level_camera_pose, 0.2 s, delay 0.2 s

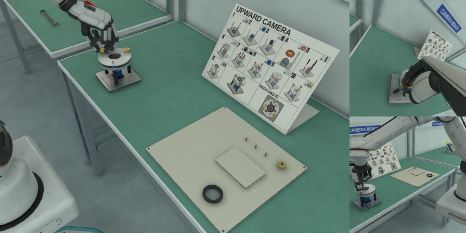R -279 597 1036, 0 100 0, 99 0 17, 12, tips 20 50 175, 34 84 177, 8 83 178, -14 57 88, -30 57 79. Camera 720, 0 68 73, 100 0 0
R430649509500600500599500517012t500500500i500500500m500500500r500500500l500500500

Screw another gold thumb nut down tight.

R430650509500600500600500494000t506535486i497484494m499480490r500501494l500502495
